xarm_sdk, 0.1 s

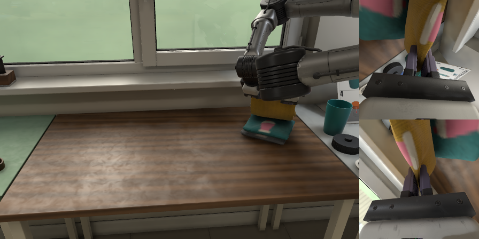R 395 -258 166, -28 -58 -77, 30 70 -64, 8. L 293 -227 165, -8 -64 -77, -13 -76 64, 12. Base. Camera 500 793 584, 16 -87 -46, -98 -18 -1
right.set_servo_cartesian([395.0, -257.7, 165.7, -140.0, -1.1, 155.7])
right.set_gripper_position(68)
left.set_servo_cartesian([293.3, -227.2, 165.1, 140.2, -1.3, -8.3])
left.set_gripper_position(109)
base.move(0.0, 0.0, 0.0)

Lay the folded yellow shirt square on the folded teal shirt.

right.set_servo_cartesian([396.1, -253.7, 162.7, -139.8, -1.1, 155.8])
right.set_gripper_position(54)
left.set_servo_cartesian([294.4, -223.9, 161.6, 139.7, -0.8, -8.3])
left.set_gripper_position(58)
base.move(0.1, 0.0, 0.0)
